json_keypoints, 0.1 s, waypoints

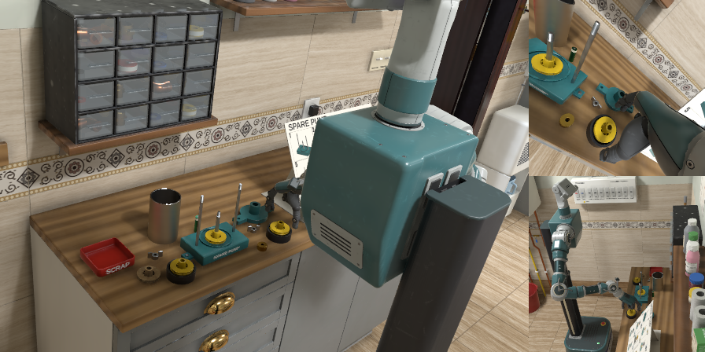R 487 -302 921, 0 -1 -100, 100 1 0, 85, tips 15 -4 124, 23 96 125, 6 96 125, -10 40 66, -21 39 59. Base. Camera -349 691 1721, 60 -65 -47, -66 -73 15
{"arm": {"points": [486.7, -301.6, 1041.4, 434.8, -303.0, 921.2, 539.7, -301.8, 921.7], "thumb": [15.1, -3.6, 124.1], "index": [23.5, 96.3, 125.3], "middle": [6.4, 96.4, 124.9], "ring": [-10.1, 40.1, 66.1], "little": [-21.3, 38.9, 59.4]}, "base": [0.0, 0.0, 0.000]}

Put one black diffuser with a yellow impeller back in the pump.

{"arm": {"points": [486.8, -300.9, 1029.5, 435.3, -301.6, 909.1, 540.1, -301.4, 909.9], "thumb": [15.2, -3.5, 124.1], "index": [23.5, 96.5, 125.2], "middle": [6.3, 96.6, 124.9], "ring": [-10.1, 40.3, 66.1], "little": [-21.0, 38.9, 59.4]}, "base": [-0.2, 0.1, 0.000]}
